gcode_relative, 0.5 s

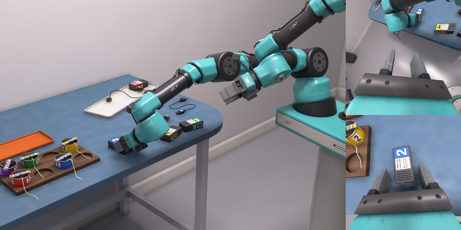R 859 -281 36, 18 -77 -61, -97 -23 1, 67. L 598 -46 242, 77 -41 -49, -63 -53 -57, 39. Camera 1596 1137 875, -50 -76 -41, -83 55 0

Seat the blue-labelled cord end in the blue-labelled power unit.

T1 G91 G1 X0.7 Y-2.6 Z-8.7
